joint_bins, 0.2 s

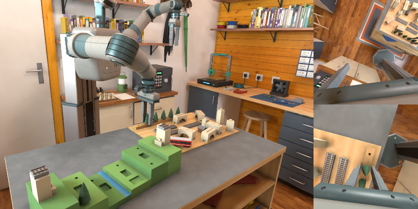R joints 93 33 -117 131 -106 68 36, 416 -127 36, 0 1 -100, -90 44 1, 41. L joints -5 124 30 119 -50 92 -140, 388 401 435, 0 0 -100, 0 -100 0, 128. Torso joints 781. Base. Camera 835 -1153 470, -32 90 -29, 94 35 4

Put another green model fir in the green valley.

128 128 128 128 128 128 128 2 128 128 128 128 128 128 128 255 128 128 128 128
